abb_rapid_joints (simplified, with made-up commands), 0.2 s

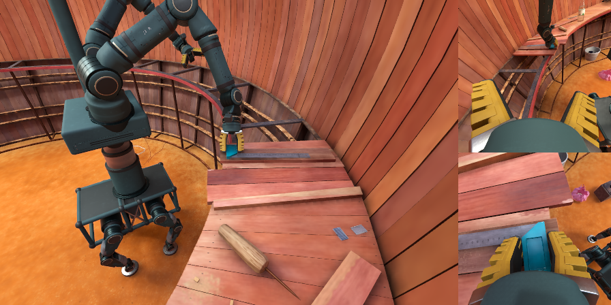R joints -9 52 -49 111 140 -31 133, 407 -478 32, -30 -53 -79, -87 50 0, 38. L joints 10 31 -2 109 59 66 17, 528 101 238, 6 -94 -32, -91 9 -41, 87. Torso joints 153. Camera 58 -1041 479, 42 70 -57, 86 -51 0
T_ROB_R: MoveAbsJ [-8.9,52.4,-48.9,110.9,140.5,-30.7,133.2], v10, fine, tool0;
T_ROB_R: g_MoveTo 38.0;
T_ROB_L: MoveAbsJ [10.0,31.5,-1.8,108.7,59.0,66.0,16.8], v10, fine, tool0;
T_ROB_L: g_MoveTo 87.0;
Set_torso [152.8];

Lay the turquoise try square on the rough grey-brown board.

T_ROB_R: MoveAbsJ [-8.8,52.5,-48.8,110.8,140.5,-30.7,133.2], v10, fine, tool0;
T_ROB_R: g_MoveTo 59.0;
